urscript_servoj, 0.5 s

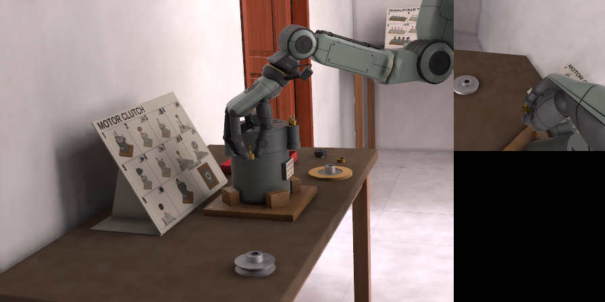R joints -57 10 99 -5 -73 8, 384 478 184, 0 0 -100, 65 76 0, 8, tips 19 42 148, 31 70 150, 8 69 149, -13 52 68. Torso joints 758. Camera -480 1599 539, 62 -75 -24, -78 -63 -7
servoj([-1.0025, 0.1763, 1.7286, -0.0933, -1.2689, 0.1427])
rq_move(238)
set_thumb([0.019, 0.042, 0.148])
set_index([0.031, 0.070, 0.150])
set_middle([0.008, 0.069, 0.149])
set_ring([-0.013, 0.052, 0.068])
set_torso([0.758])

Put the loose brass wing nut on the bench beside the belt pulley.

servoj([-1.1656, 0.1623, 1.5109, -0.1271, -1.0401, 0.2153])
rq_move(255)
set_thumb([0.020, 0.055, 0.145])
set_index([0.029, 0.062, 0.148])
set_middle([0.007, 0.063, 0.147])
set_ring([-0.013, 0.051, 0.068])
